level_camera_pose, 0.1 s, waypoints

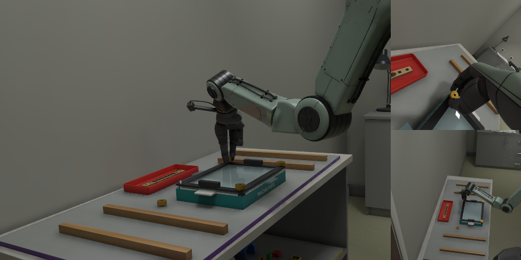R 82 291 1356, -1 100 0, 26 1 97, 16, tips 19 38 148, 30 74 150, 7 73 149, -13 52 68. Base. Camera 370, -1 15 99, 100 6 0
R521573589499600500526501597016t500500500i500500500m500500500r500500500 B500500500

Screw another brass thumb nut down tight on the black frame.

R520573589499600500578501562002t503516495i499491498m501495498r500499500
